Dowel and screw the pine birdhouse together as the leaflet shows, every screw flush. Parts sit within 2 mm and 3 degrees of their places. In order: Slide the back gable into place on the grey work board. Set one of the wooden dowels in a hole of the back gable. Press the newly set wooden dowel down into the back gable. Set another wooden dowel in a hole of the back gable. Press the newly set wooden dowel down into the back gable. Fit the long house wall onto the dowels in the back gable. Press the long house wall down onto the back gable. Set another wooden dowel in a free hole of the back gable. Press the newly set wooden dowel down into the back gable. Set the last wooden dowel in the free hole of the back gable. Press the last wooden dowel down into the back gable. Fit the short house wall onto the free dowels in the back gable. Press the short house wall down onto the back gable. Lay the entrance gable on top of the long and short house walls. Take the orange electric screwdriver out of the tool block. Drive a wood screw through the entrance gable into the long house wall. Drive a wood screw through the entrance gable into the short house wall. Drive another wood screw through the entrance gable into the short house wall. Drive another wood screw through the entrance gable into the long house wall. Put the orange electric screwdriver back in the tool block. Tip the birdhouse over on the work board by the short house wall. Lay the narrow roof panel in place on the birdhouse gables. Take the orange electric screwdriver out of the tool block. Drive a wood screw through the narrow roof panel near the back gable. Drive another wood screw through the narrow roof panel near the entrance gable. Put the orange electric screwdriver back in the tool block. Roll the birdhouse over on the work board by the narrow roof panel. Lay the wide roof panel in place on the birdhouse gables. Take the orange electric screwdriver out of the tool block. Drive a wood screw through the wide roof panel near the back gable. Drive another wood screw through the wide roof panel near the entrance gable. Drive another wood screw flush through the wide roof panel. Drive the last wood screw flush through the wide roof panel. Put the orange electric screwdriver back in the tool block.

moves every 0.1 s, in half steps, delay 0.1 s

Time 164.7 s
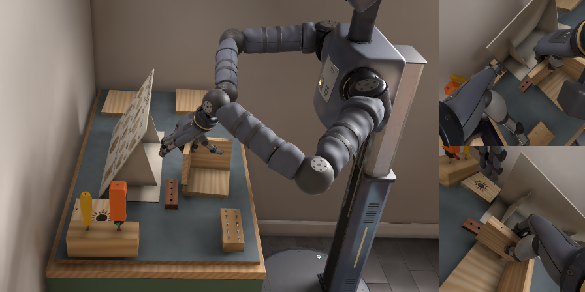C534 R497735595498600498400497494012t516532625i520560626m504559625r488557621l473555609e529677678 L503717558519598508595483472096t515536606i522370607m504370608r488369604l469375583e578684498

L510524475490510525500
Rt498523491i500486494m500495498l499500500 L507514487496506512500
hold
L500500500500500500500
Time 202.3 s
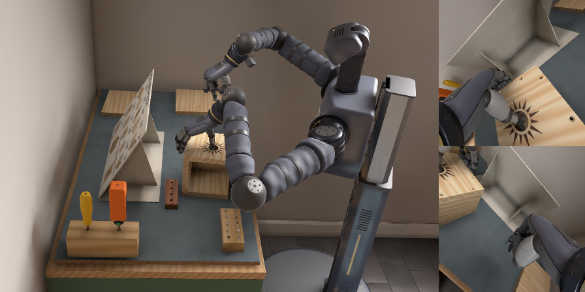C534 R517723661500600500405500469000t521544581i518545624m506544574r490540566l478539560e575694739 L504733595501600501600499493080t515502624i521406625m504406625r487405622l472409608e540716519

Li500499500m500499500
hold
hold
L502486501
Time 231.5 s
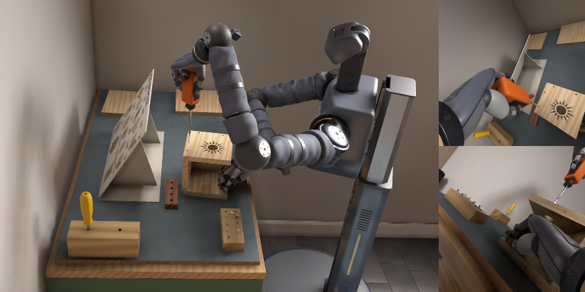C534 R530765585443566451450425457000t514552621i522557626m503555626r488550622l472549609e558743699 L496678588502600502577500436036t516481624i525430625m507430625r490457556l478458551e540688524

L498508496499500502500
hold
hold
L505498516
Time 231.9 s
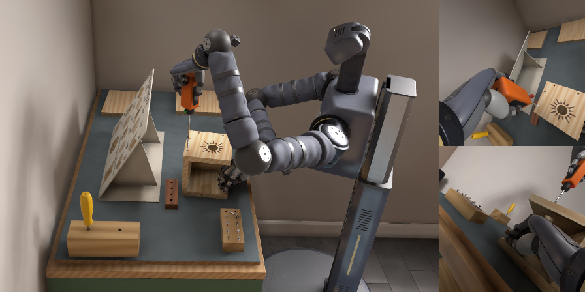C534 R530765585443566451450425457000t514552621i522557626m503555626r488550622l472549609e558743699 L496681588501600501577500436036t516481624i525430625m507430625r490457556l478458551e540690523

L514496535500500503500t503465489
L519494548
L520494554499500504500
L520496554
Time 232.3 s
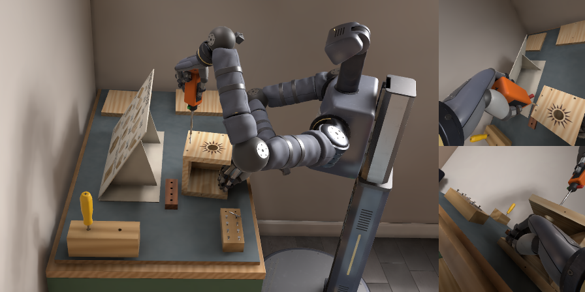C534 R530765585443566451450425457000t514552621i522557626m503555626r488550622l472549609e558743699 L499681595499600501577501436036t516481624i525430625m507430625r490457556l478458551e538689526

L521500552500502503500
L520502551499500504500e491482523
L518502547
L517502545499500502500
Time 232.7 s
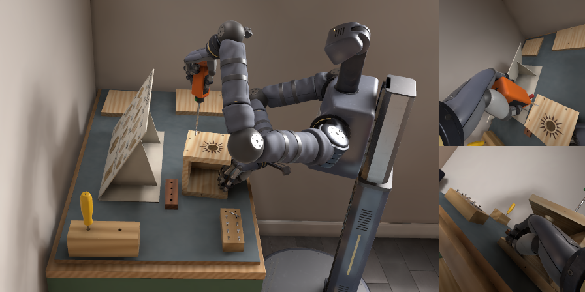C534 R530765585443566451450425457000t514552621i522557626m503555626r488550622l472549609e558743699 L504681608496600500577503436036t516481624i525430625m507430625r490457556l478458551e535685533

L513504537
L506502519
L499500504
L498500496502500501500
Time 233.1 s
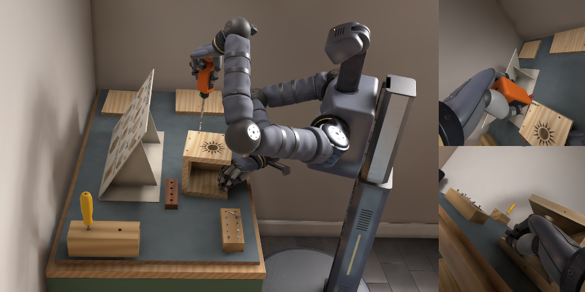C534 R530765585443566451450425457000t514552621i522557626m503555626r488550622l472549609e558743699 L507681615495600499577503436036t516481624i525430625m507430625r490457556l478458551e533683536

L498500496
L497498498500500500500
hold
L497500498
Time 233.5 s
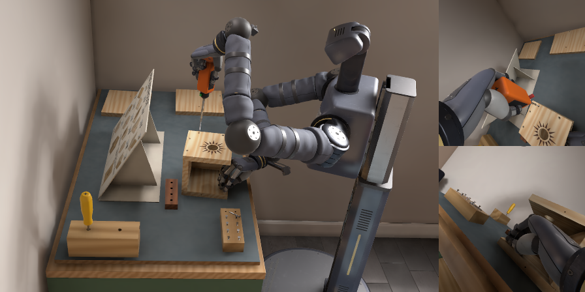C534 R530765585443566451450425457000t514552621i522557626m503555626r488550622l472549609e559743699 L507681615494600500577504436036t516481624i525430625m507430625r490457556l478458551e533683536

hold
hold
L497504498
L497508498
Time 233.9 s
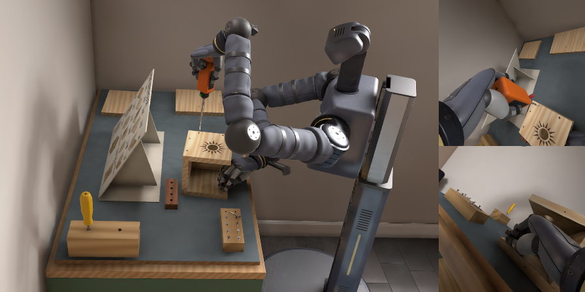C534 R530765585443566451450425457000t514552621i522557626m503555626r488550622l472549609e559743699 L507681615494600500577504436036t516481624i525430625m507430625r490457556l478458551e533683536

L495512496
L495514496
L497516498
L497516498
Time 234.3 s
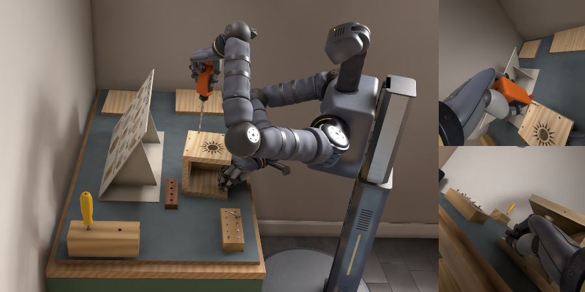C534 R530765585443566451450425457000t514552621i522557626m503555626r488550622l472549609e559743699 L507685615494600500577504436036t516481624i525430625m507430625r490457556l478458551e533685535

L497518498
L497516498
L497510498
hold
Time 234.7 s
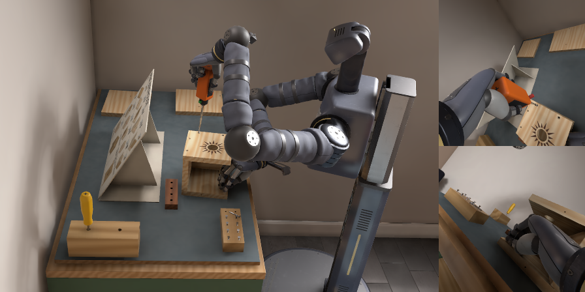C534 R530765585443566451450425457000t514552621i522557626m503555626r488550622l472549609e559743699 L507688615494600500577504436036t516481624i525430625m507430625r490457556l478458551e533687534

hold
hold
L497502498
L497506498
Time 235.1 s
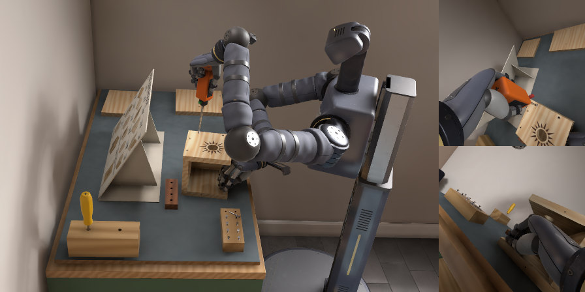C534 R530765585443566451450425457000t514552621i522557626m503555626r488550622l472549609e559743699 L507688615494600500577504436036t516481624i525430625m507430625r490457556l478458551e533687533

L497512498
L497514498
L495518496t502465489i497516496
R497520498 L492524497
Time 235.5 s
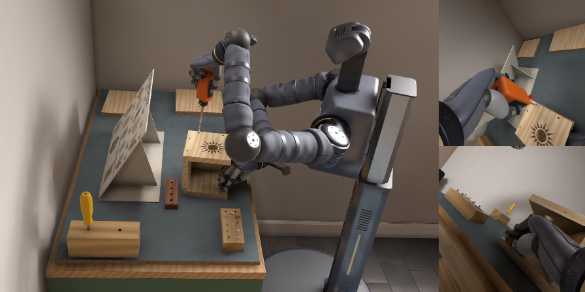C534 R530765585443566452450425457000t514552621i522557626m503555627r488550622l472549609e559743699 L507689615494600500577505436035t516481624i525430625m507430625r490457556l478458551e533688533

L492528497
L492532497
L491534496
hold
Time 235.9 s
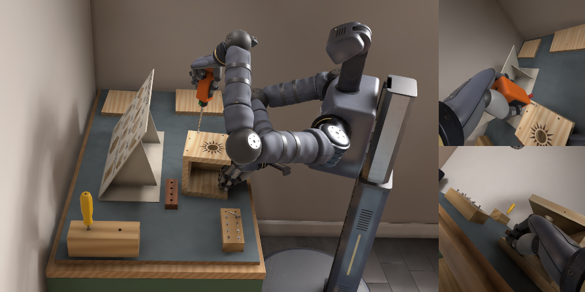C534 R531765585442566452450425457000t514553621i522557626m503555627r488550622l472549609e559743699 L507689615493600501577506436035t516481624i523430625m506431624r490457556l478458551e533689532

L490536497
hold
L490536497
L488536496
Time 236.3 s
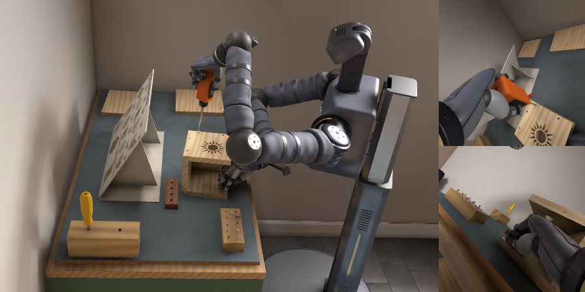C534 R531765585442566452450425457000t514553621i522557626m503555627r488551622l472549609e559743699 L507690615493600501577506436035t516481624i523430625m506431624r490457556l478458551e533689532

L488536496
L490536497
L490538497
hold
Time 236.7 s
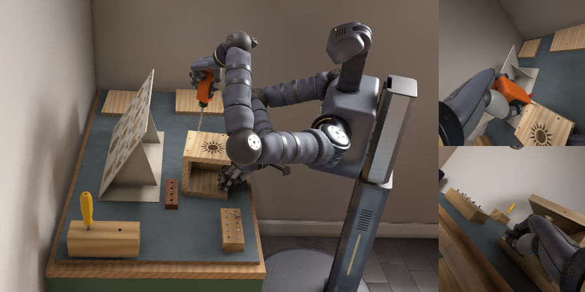C534 R531765585442566452450425457000t514553621i522557626m503555627r488551622l472549609e559743699 L507690615493600501577506437035t517481624i523430625m506431624r490457556l478458551e534689532

hold
hold
L488538499
hold
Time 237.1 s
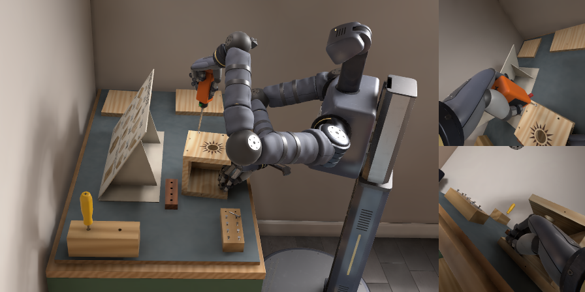C534 R531765585442566452450425457000t514553621i522557626m503555627r488551622l472549609e559743699 L507691615493600501577506437035t518481624i523430625m506431624r490457556l478458551e534690532

hold
L488538496
hold
L490538497t500465489i499518495m499515496
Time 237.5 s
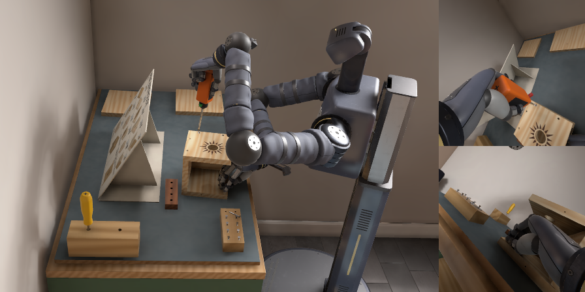C534 R531765585442566452450425457000t514553621i522557626m503555627r488551622l472549609e559743699 L507691615493600501577506437035t519481624i523429625m506431624r490457556l478458551e534690532

R495520496
hold
L488538496
hold
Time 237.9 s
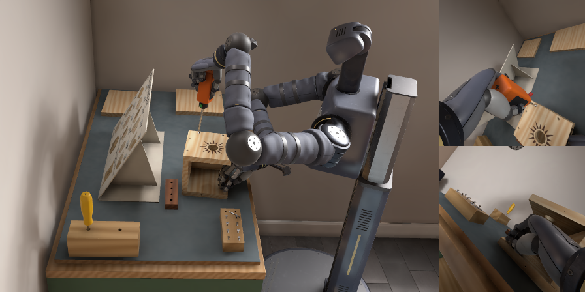C534 R531765585442566452450425457000t514553621i522557626m503555627r488551622l472549609e559743699 L507691615493600501577506437035t522481624i523429625m505432624r490457556l478458551e534690532

L490538497
L490538497
L490538497
L490538497
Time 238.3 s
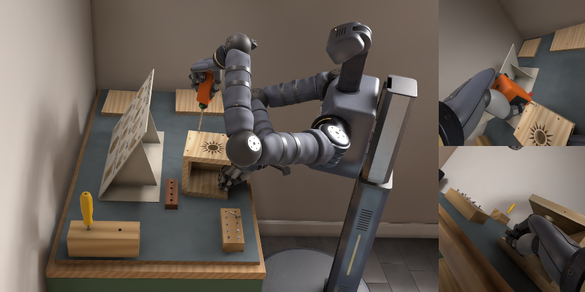C534 R531765585442566452450425457000t514553621i522557626m503555627r488551622l472549609e559743699 L507692615492600501577507437034t523481624i523429625m505433624r490457556l478458551e534690531

L488538496
L488538496
L490538497
L490538497
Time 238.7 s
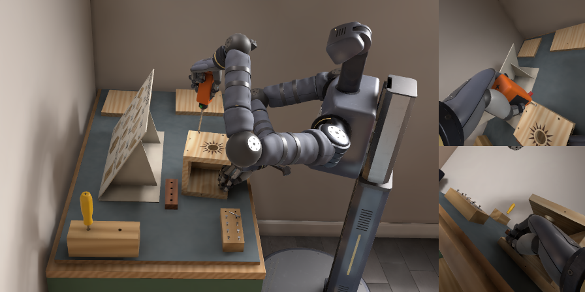C534 R531765585442566452450425457000t514553621i522557626m503555627r488551622l472549609e559743699 L507692615492600501577507437034t524481624i522429625m505433624r490457556l478458551e534690531

L490538497
L490538497
L490540497
hold
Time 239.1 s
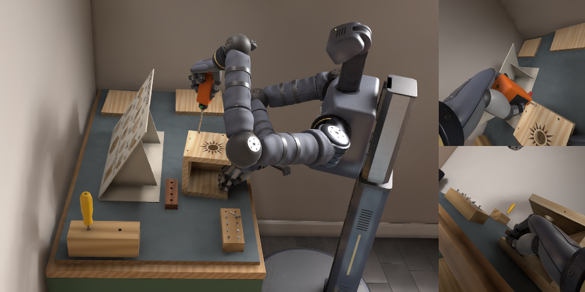C534 R531765585442566452450425457000t514553621i522557626m503555627r488551622l472549609e559743699 L507692615492600501577507437034t525480624i522429625m505433624r490457556l478458551e534691531

hold
hold
L490540497
L491540496496504495500
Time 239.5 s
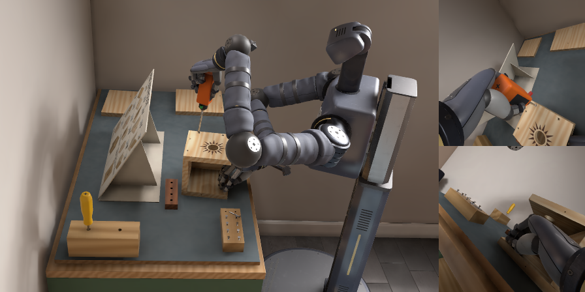C534 R531765585442566452450425457000t514553621i522557626m503555627r488551622l472549609e559743699 L507693615492600501578507437034t525480624i522429625m505433624r490457556l478458551e534691531

hold
hold
L490538497
L490538497
